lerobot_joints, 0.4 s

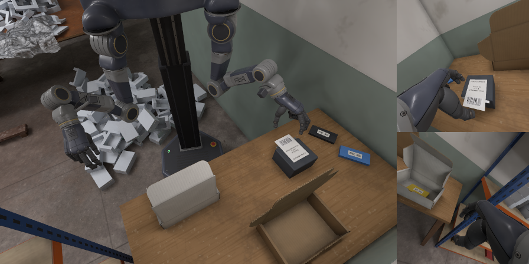R joints 33 19 9 119 39 -106 -33, 419 -316 1033, 15 13 -98, 95 24 18, 46, tips 15 16 124, 23 77 125, 6 78 125, -10 40 66, -21 39 59. L joints 72 0 -37 127 -2 -78 21, 394 407 994, 30 -1 -95, -60 -78 -18, 78, tips 15 0 125, 24 -93 126, 6 -94 125, -10 -40 66, -22 -39 60. Torso joints 651. Base. Camera 845 43 1643, -61 2 -79, 14 99 -8
{"right_j1.pos": 33.0, "right_j2.pos": 18.9, "right_j3.pos": 8.7, "right_j4.pos": 118.5, "right_j5.pos": 39.3, "right_j6.pos": -106.0, "right_j7.pos": -32.7, "right_grip.pos": 48, "right_thumb_x.pos": 14.8, "right_thumb_y.pos": 16.3, "right_thumb_z.pos": 124.3, "right_index_x.pos": 23.4, "right_index_y.pos": 77.3, "right_index_z.pos": 125.2, "right_middle_x.pos": 6.3, "right_middle_y.pos": 77.8, "right_middle_z.pos": 125.3, "right_ring_x.pos": -9.7, "right_ring_y.pos": 40.2, "right_ring_z.pos": 65.6, "right_little_x.pos": -21.4, "right_little_y.pos": 39.2, "right_little_z.pos": 59.4, "left_j1.pos": 72.3, "left_j2.pos": 0.2, "left_j3.pos": -37.1, "left_j4.pos": 126.7, "left_j5.pos": -1.6, "left_j6.pos": -77.5, "left_j7.pos": 20.9, "left_grip.pos": 82, "left_thumb_x.pos": 15.2, "left_thumb_y.pos": -0.1, "left_thumb_z.pos": 124.7, "left_index_x.pos": 23.8, "left_index_y.pos": -93.3, "left_index_z.pos": 125.7, "left_middle_x.pos": 6.0, "left_middle_y.pos": -93.6, "left_middle_z.pos": 125.2, "left_ring_x.pos": -9.8, "left_ring_y.pos": -40.2, "left_ring_z.pos": 66.5, "left_little_x.pos": -21.6, "left_little_y.pos": -39.1, "left_little_z.pos": 60.0, "t1.pos": 651.1, "forward.pos": 0.0, "left.pos": 0.0, "turn_left.pos": 0.0}

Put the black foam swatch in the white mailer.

{"right_j1.pos": 33.0, "right_j2.pos": 18.9, "right_j3.pos": 8.7, "right_j4.pos": 118.6, "right_j5.pos": 39.3, "right_j6.pos": -106.0, "right_j7.pos": -32.6, "right_grip.pos": 48, "right_thumb_x.pos": 14.9, "right_thumb_y.pos": 15.8, "right_thumb_z.pos": 123.8, "right_index_x.pos": 23.4, "right_index_y.pos": 77.4, "right_index_z.pos": 125.2, "right_middle_x.pos": 6.2, "right_middle_y.pos": 77.9, "right_middle_z.pos": 124.6, "right_ring_x.pos": -9.7, "right_ring_y.pos": 40.2, "right_ring_z.pos": 65.0, "right_little_x.pos": -20.8, "right_little_y.pos": 39.1, "right_little_z.pos": 58.8, "left_j1.pos": 68.5, "left_j2.pos": 7.6, "left_j3.pos": -36.7, "left_j4.pos": 117.7, "left_j5.pos": -18.9, "left_j6.pos": -82.0, "left_j7.pos": 51.3, "left_grip.pos": 82, "left_thumb_x.pos": 15.4, "left_thumb_y.pos": 0.2, "left_thumb_z.pos": 124.7, "left_index_x.pos": 23.7, "left_index_y.pos": -93.8, "left_index_z.pos": 125.7, "left_middle_x.pos": 6.0, "left_middle_y.pos": -93.8, "left_middle_z.pos": 125.2, "left_ring_x.pos": -9.8, "left_ring_y.pos": -40.2, "left_ring_z.pos": 66.6, "left_little_x.pos": -21.4, "left_little_y.pos": -39.1, "left_little_z.pos": 60.0, "t1.pos": 651.1, "forward.pos": 0.0, "left.pos": -0.1, "turn_left.pos": 0.0}
